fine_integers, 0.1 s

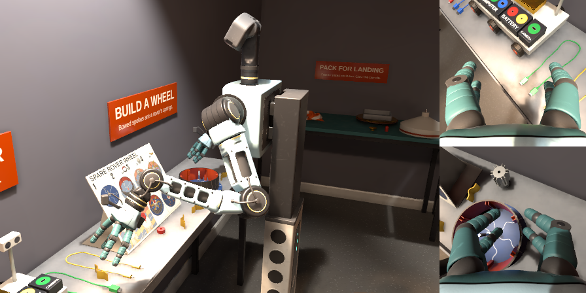R 409 -319 130, 49 43 -76, 52 -84 -15, 37, tips 18 -27 131, 19 26 131, -19 26 131, -19 -26 131. L 269 581 176, 33 58 -74, 74 -65 -17, 112, tips 19 66 131, 19 -66 131, -19 -66 131, -19 66 131. Base. Camera -326 1339 762, 32 -90 -30, -94 -34 2
40907,-31902,12963,-25976,-6542,-8807,3678,1825,-2691,13099,1857,2608,13090,-1857,2634,13102,-1857,-2617,13075,26870,58136,17615,-23859,-9893,-7882,11170,1858,6603,13108,1857,-6610,13104,-1857,-6612,13104,-1857,6599,13109,0,0,0

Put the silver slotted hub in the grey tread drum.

44872,-27311,13149,-26270,-6883,-9186,5171,1825,-3377,13076,1857,3385,13071,-1857,3425,13081,-1857,-3409,13054,26927,58137,17601,-23866,-9892,-7867,11170,1858,6612,13103,1857,-6616,13100,-1857,-6616,13100,-1857,6616,13100,-5,16,2
